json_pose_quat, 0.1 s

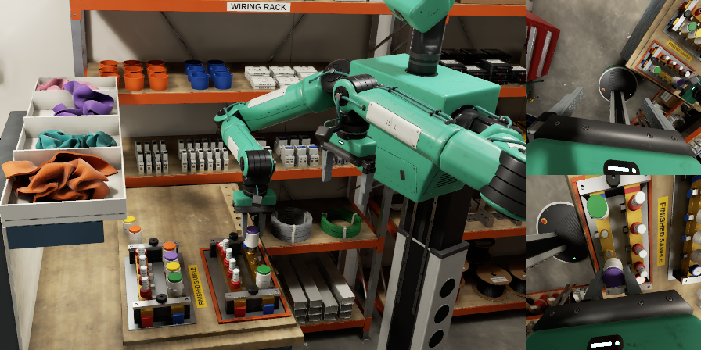R 389 -210 164, 1 0 -100, 94 -35 1, 36. L 401 141 465, 0 0 -100, 0 -100 0, 110. Base. Camera 1224 999 1039, -52 -74 -43, -83 55 6
{"right": {"position": [0.389, -0.210, 0.164], "rotation": [0.001, 0.820, 0.572, 0.005], "gripper": 0.036}, "left": {"position": [0.401, 0.141, 0.465], "rotation": [0.000, -1.000, 0.000, 0.001], "gripper": 0.110}, "base": [0.000, 0.000, 0.000]}

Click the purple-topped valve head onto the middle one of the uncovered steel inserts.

{"right": {"position": [0.385, -0.194, 0.145], "rotation": [0.000, 0.820, 0.572, 0.006], "gripper": 0.026}, "left": {"position": [0.400, 0.142, 0.465]}}
